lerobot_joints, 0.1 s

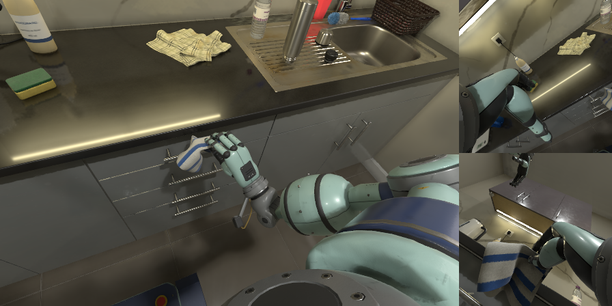R joints 31 69 -93 95 -106 -82 159, 456 -346 878, 93 30 -21, 17 15 97, 2, tips 18 42 124, 21 60 126, 4 57 125, -13 53 122. L joints 115 12 -82 108 79 -99 95, 450 -61 1198, 0 0 -100, -100 0 0, 96, tips 15 12 123, 21 -106 124, 4 -106 125, -13 -107 122. Torso joints 427. Camera 110 -196 1342, 53 -31 -79, -38 -92 11
{"right_j1.pos": 30.7, "right_j2.pos": 69.5, "right_j3.pos": -93.3, "right_j4.pos": 94.7, "right_j5.pos": -106.4, "right_j6.pos": -82.1, "right_j7.pos": 159.3, "right_grip.pos": 2, "right_thumb_x.pos": 18.3, "right_thumb_y.pos": 41.6, "right_thumb_z.pos": 124.0, "right_index_x.pos": 20.9, "right_index_y.pos": 59.8, "right_index_z.pos": 126.4, "right_middle_x.pos": 4.5, "right_middle_y.pos": 57.1, "right_middle_z.pos": 125.2, "right_ring_x.pos": -13.3, "right_ring_y.pos": 52.9, "right_ring_z.pos": 122.1, "left_j1.pos": 114.8, "left_j2.pos": 11.6, "left_j3.pos": -82.5, "left_j4.pos": 108.3, "left_j5.pos": 79.3, "left_j6.pos": -98.6, "left_j7.pos": 95.2, "left_grip.pos": 100, "left_thumb_x.pos": 15.1, "left_thumb_y.pos": 12.0, "left_thumb_z.pos": 123.1, "left_index_x.pos": 21.1, "left_index_y.pos": -105.7, "left_index_z.pos": 124.2, "left_middle_x.pos": 4.0, "left_middle_y.pos": -106.2, "left_middle_z.pos": 125.3, "left_ring_x.pos": -12.5, "left_ring_y.pos": -106.9, "left_ring_z.pos": 121.6, "t1.pos": 426.6}

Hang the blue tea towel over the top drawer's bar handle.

{"right_j1.pos": 32.9, "right_j2.pos": 67.2, "right_j3.pos": -91.7, "right_j4.pos": 90.9, "right_j5.pos": -105.6, "right_j6.pos": -79.1, "right_j7.pos": 161.9, "right_grip.pos": 0, "right_thumb_x.pos": 17.3, "right_thumb_y.pos": 57.6, "right_thumb_z.pos": 118.0, "right_index_x.pos": 19.9, "right_index_y.pos": 46.8, "right_index_z.pos": 121.4, "right_middle_x.pos": 4.6, "right_middle_y.pos": 52.4, "right_middle_z.pos": 122.8, "right_ring_x.pos": -13.0, "right_ring_y.pos": 51.3, "right_ring_z.pos": 121.4, "left_j1.pos": 114.8, "left_j2.pos": 11.6, "left_j3.pos": -82.5, "left_j4.pos": 108.4, "left_j5.pos": 79.4, "left_j6.pos": -98.6, "left_j7.pos": 95.2, "left_grip.pos": 100, "left_thumb_x.pos": 15.1, "left_thumb_y.pos": 12.0, "left_thumb_z.pos": 123.1, "left_index_x.pos": 21.1, "left_index_y.pos": -105.7, "left_index_z.pos": 124.2, "left_middle_x.pos": 4.0, "left_middle_y.pos": -106.2, "left_middle_z.pos": 125.3, "left_ring_x.pos": -12.5, "left_ring_y.pos": -106.9, "left_ring_z.pos": 121.6, "t1.pos": 426.6}
